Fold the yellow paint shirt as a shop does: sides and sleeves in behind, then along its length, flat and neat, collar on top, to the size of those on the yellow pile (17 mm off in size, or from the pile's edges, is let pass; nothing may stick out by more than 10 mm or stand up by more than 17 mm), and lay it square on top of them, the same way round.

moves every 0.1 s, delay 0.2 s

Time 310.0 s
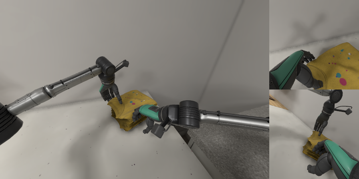C532 R506593322474596511441475576050t515514624i521579625m504579625r487580622l473582609e612543267 L474586362533594487559469425081t515501624i521406625m504405625r487405622l472404607e415548287 E498522

R503500496e502496497 L497499503
hold
L499500501
R500500499
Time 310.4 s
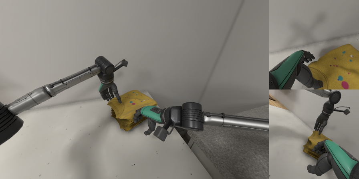C532 R507593320474596511441475576050t515514624i521579625m504579625r487580622l473582609e613542266 L473586363533594487559469425081t515501624i521406625m504405625r487405622l472404607e415548287 E498522

L500500500
hold
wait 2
R502500501 L502499502
R503500502 L505499505
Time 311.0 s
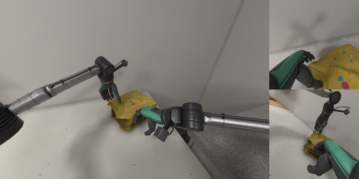C532 R507593320474596511440475576050t515514624i521579625m504579625r487580622l473582609e614542266 L473586363533594487559469425081t515501624i521406625m504405625r487405622l472404607e415548287 E498522

R505499503 L507499508501500499500
R506499504 L508499509
R506499505500499500500 L509499510501499499500
R506500505 L511498510501499499500
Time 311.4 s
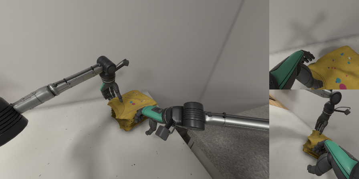C532 R509593321474596511440475576050t515514624i521579625m504579625r487580622l473582609e614542264 L476586366533593487559469425081t515501624i521406625m504405625r487405622l472404607e419547288 E498522

R507500505 L512498511501499499500
R508499505499500500500 L513498511502499499500
R508499506 L513499510502499498500
R507500506 L513499509
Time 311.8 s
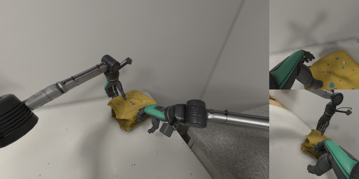C532 R512593324474596510440476576050t515514624i521579625m504579625r487580622l473582609e615541263 L481585371535593490559469425081t515501624i521406625m504405625r487405622l472404607e425547290 E498522

R507500506 L513499509501500499500
R506500506 L513499509501500499500
R506500506 L511499508502499498500
R505500505 L510498507e510495502
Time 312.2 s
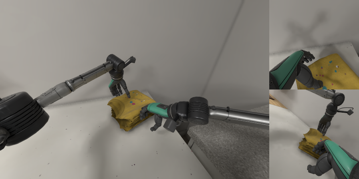C532 R515593326474596510440476576050t515514624i521579625m504579625r487580622l473582609e616541262 L486585374537592490559469425081t515501624i521406625m504405625r487405622l472404607e431546292 E498522

R504499504 L509499506
R504499504 L508498505
L505500501
R500500502 L502499499
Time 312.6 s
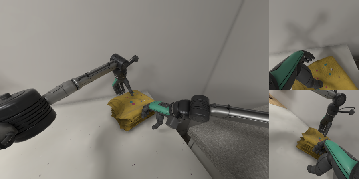C532 R517593328474596509440476576050t515514624i521579625m504579625r487580622l473582609e616540262 L490585377538592492559469425081t515501624i521406625m504405625r487405622l472404607e436544292 E498522

R498500502 L501500498
R497499503 L502500497
R497499503 L503501496
R497499503 L504501495
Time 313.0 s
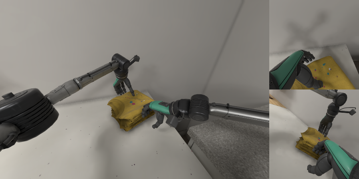C532 R516593329474596510440476576050t515514624i521579625m504579625r487580622l473582609e616540262 L491585376538592492559469425081t515501624i521406625m504405625r487405622l472404607e436544292 E498522

R496500504 L503501495
R496500504 L503500495
R497500504 L503500496
R498500503 L503500496
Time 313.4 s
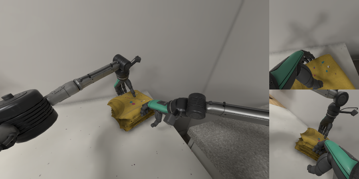C532 R515593331474596510440476576050t515514624i521579625m504579625r487580622l473582609e614541264 L492585374538592492559469425081t515501624i521406625m504405625r487405622l472404607e435545292 E498522

R498500502 L503500497500500499500
hold
L501499499
R500499500 L500499499
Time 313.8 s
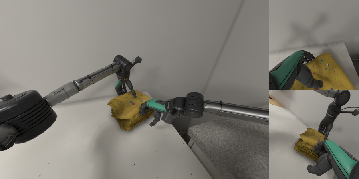C532 R514593332474596510440476576050t515514624i521579625m504579625r487580622l473582609e614541265 L493585373539592492559469425081t515501624i521406625m504405625r487405622l472404607e435546292 E498522

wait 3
R502500497 L498500503
R504500495501500499500 L496499505501500500500
R505499493 L495498506
R505498493 L495498505
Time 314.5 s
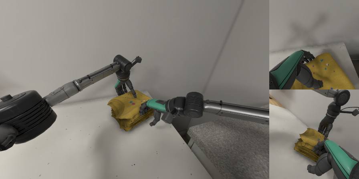C532 R515593331474596510440476576050t515514624i521579625m504579625r487580622l473582609e614541264 L493586374539592492559469425081t515501624i521406625m504405625r487405622l472404607e435546292 E498522

R505495494 L495495502
R505492495 L494491500
R504488497 L493488498
R504485498 L493487497
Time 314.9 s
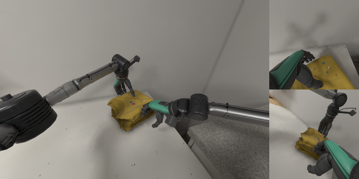C532 R517592329475596510440476576050t515514624i521579625m504579625r487580622l473582609e616540261 L491584375539592493559469425081t515501624i521406625m504405625r487405622l472404607e434545292 E498522

R504486498500499499500 L492487497499500501500
R505488498500497499500 L492489497498500501500
R505489499500497499500 L493490497
R505490500500497499500 L492491497498501501500
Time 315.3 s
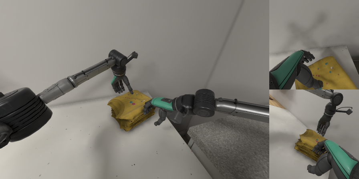C532 R519586328475596510439476575050t515514624i521579625m504579625r487580622l473582609e618538259 L488579375538592492559469425081t515501624i521406625m504405625r487405622l472404607e432543292 E498522

R504491501500497499500 L492492497498501501500
R504492501501497499500 L492493497
R504493501501497499500 L493494497498500500500
R503494501500498499500e501495499 L494495497
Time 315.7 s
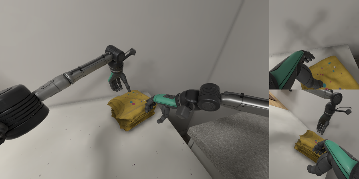C532 R520582328476597509435477573050t515514624i521579625m504579625r487580622l473582609e618537258 L484576373537592489559468426081t515501624i521406625m504405625r487405622l472404607e430541292 E498522

R503496501500498499500e500495500 L495496497499501500500e496497500
R502497501500498499500 L495498498499501501500e496496499
L497497499
hold
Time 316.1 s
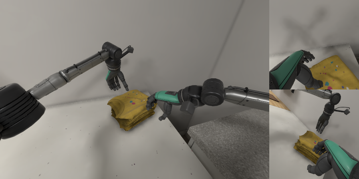C532 R522580328477597509432477570050t515514624i521579625m504579625r487580622l473582609e618536257 L482574372537592488558467426081t515501624i521406625m504405625r487405622l472404607e428540291 E498522

R500499500
R500499500
Rt500497500i500502500m500503500r500502500l500503500 L499500499t500501500i500498500m500499500r500499500l500499500
R502497500500499500500 L499499495
R504495502500497499500i500502500 L498498491501500501500t500502500i500498500m500498500r500498500l500498499
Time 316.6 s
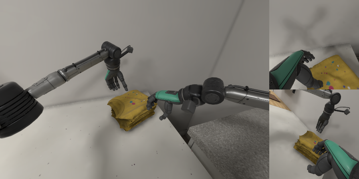C532 R522580328477597509432478570050t515514624i521579625m504579625r487580622l473582609e618536258 L482574372537592487558467426081t515501624i521406625m504405625r487405622l472404607e428540291 E498522

R506492503501496499500t500497500i500504500m500503500r500503500l500502500 L498497487501501503500m500498500r500498500
R507492503501495499500i500503500m500502500l500502500 L498497485501502503500t500502500i500498500m500498500r500498500
R508491504500495499500t500495500i500505500m500505500r500505500l500505500 L498496483501502503500t500502500m500498500r500498500l500497499
R509490504500494498500t500498500i500502500m500502500r500502500l500502500 L497496481501502503500i500498500m500498500r500498500
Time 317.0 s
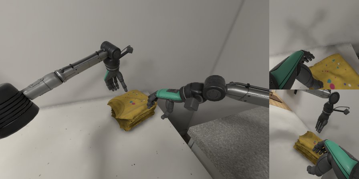C532 R524578329478597509429478567057t515511624i521583625m504583625r487584622l472585609e619535257 L481573368534593488559469425085t515503624i521403625m504403625r487403622l472404606e424540290 E498522

R509488505500493498500t500494500i500505500m500506500r500506500l500504499 L497495480501502504500t500502500m500498500r500498500l500497499
R510487505500493499500t500497500i500502500m500502500r500502500l500502500 L497495479501502504500i500498500m500498500r500498500l500498499
R510487505500493499500t500494500i500506500m500506500r500506500l500506498 L497495479502502505500t500502500i500498500m500498500r500498500l500498499
R510488505501493498500t500498500i500503500m500502500r500502500l500502499 L497496478502502504500m500498500r500498500
